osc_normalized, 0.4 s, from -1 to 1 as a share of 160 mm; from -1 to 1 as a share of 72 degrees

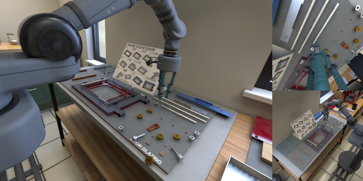R 656 -33 87, -1 1 -100, -27 -96 -1, 31. Base. Camera 125 -335 385, 67 61 -43, 70 -72 7

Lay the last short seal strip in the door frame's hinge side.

[0.113, -0.461, -0.082, -0.005, -0.003, -0.165, 0.52, 0.000, 0.000, 0.000]
